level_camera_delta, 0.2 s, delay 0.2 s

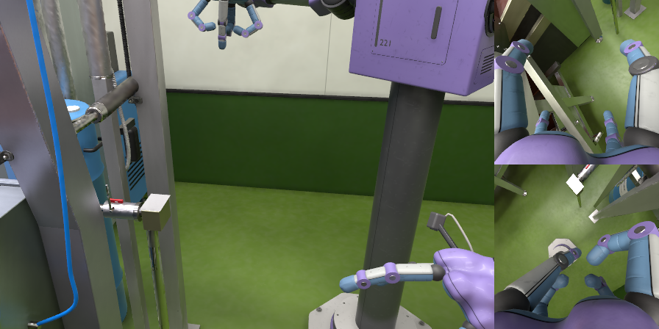R -68 200 1158, -15 97 -20, 13 22 97, 15, tips 0 0 179, 34 0 132, 0 34 132, -34 0 132. L 227 516 465, -73 68 11, 14 -1 99, 195, tips 0 110 179, 110 0 179, 0 -110 179, -110 0 179. Camera 1413, 0 44 90, 100 0 0

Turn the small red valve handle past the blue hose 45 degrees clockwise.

R485567453488487492499t500501499i500500500m500499500r500500500 L500500500500500500500
